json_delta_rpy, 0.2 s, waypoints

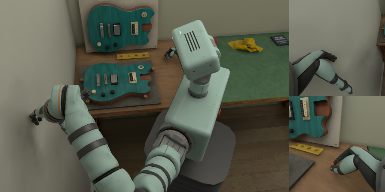R 307 -636 23, 61 35 -71, 50 -87 0, 0, tips 13 31 104, 14 48 106, 5 37 57. L 346 343 544, 0 0 -100, -100 0 0, 81, tips 13 10 103, 18 -89 104, 4 -90 105. Base. Camera -67 665 1223, 24 -60 -76, -92 -39 2

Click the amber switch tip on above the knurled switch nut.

{"right": {"position": {"x": 0.1, "y": -0.1, "z": -13.0}, "rotation": {"roll": 0.2, "pitch": 0.0, "yaw": -0.2}, "thumb": {"thumb_x": 1.7, "thumb_y": 7.0, "thumb_z": -2.0}, "index": {"index_x": 1.0, "index_y": -7.0, "index_z": -2.0}, "middle": {"middle_x": 0.0, "middle_y": 0.0, "middle_z": -1.5}}, "left": {"position": {"x": 0.3, "y": 0.2, "z": -0.3}, "middle": {"middle_x": -0.2, "middle_y": 0.1, "middle_z": -0.2}}, "base": {"forward": 0.2, "left": 0.1, "turn_left": 0.0}}
